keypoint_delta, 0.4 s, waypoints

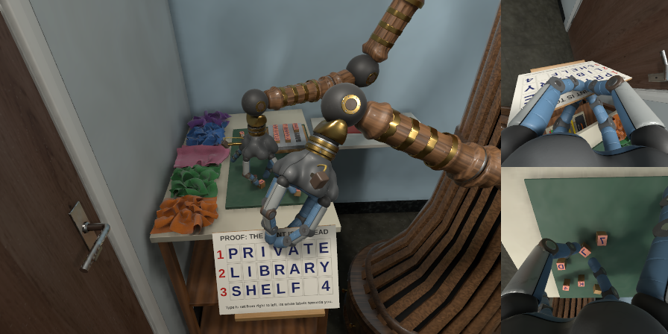R -17 648 902, 0 100 0, 72 0 69, 28, tips 0 -24 179, 146 0 157, 0 24 179, -146 0 158. L 11 457 432, -50 76 -41, -61 -65 -46, 4, tips 0 12 175, 11 0 175, 0 -12 176, -11 -1 176. Base. Camera 1484, -5 55 83, 100 8 0

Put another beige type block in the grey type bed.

R499513500503499504497500498t500500500i500500499m500500500r500500500 L500500500503502502498496498t495479484i465481469m517538465r533515472 B500500500
